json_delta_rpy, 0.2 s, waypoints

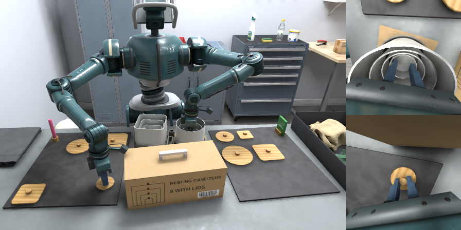R 541 -270 33, 0 0 -100, 97 25 0, 18. L 342 114 47, 0 0 -100, 97 -26 0, 31. Base. Camera 1248 -148 696, -85 17 -49, 19 98 0

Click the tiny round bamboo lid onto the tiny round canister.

{"right": {"position": {"x": 0.0, "y": 0.0, "z": 18.6}, "grip": 0.09}, "left": {"position": {"x": 0.1, "y": 0.0, "z": 16.7}}, "base": {"forward": 0.0, "left": -0.1, "turn_left": 0.0}}
